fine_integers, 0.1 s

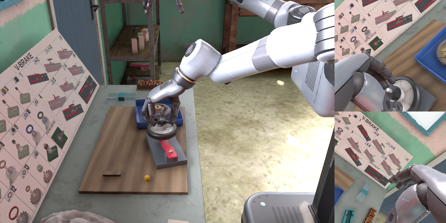R 575 -192 332, 0 0 -100, 100 0 0, 96, tips 17 -13 122, 29 106 123, 6 107 125, -18 107 121. L 569 151 99, -1 0 -100, -100 1 1, 35, tips 17 -21 124, 26 -72 125, 6 -72 124, -13 -40 66. Camera 522 952 581, 4 -87 -49, -100 -3 -1
57506,-19169,33163,22212,22206,-20,9600,1685,-1269,12194,2906,10595,12350,560,10698,12462,-1797,10677,12109,56935,15114,9949,22052,-22336,-146,3460,1723,-2093,12381,2582,-7222,12494,560,-7184,12434,-1309,-3999,6641

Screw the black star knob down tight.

57534,-19258,33125,22225,22206,-11,9600,1682,-1267,12194,2905,10594,12350,560,10697,12462,-1797,10676,12109,57080,15020,9952,26670,-16571,-73,3495,1726,-2088,12383,2613,-7238,12491,560,-7117,12428,-1320,-4037,6611
